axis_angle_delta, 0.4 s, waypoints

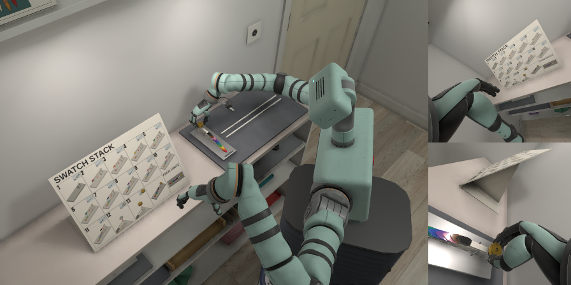R 601 -178 72, -1 0 -100, 78 63 -1, 18, tips 12 25 104, 20 56 105, 5 55 105. L 420 356 329, 0 0 -100, -100 0 0, 81, tips 13 10 103, 18 -89 104, 3 -90 105. Base. Camera 235 859 1184, 19 -64 -75, -96 -29 0

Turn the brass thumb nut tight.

right position: 0.1 0.0 0.1; rotation: 0.00 -0.01 -1.00 44.7; gripper: 0.4; thumb: 0.2 1.0 -0.3; index: -0.1 -0.5 -0.1; middle: 0.0 -0.5 -0.2
left position: 0.0 0.0 0.0; rotation: 1.00 0.01 0.01 0.1
base: 0.0 0.0 0.0
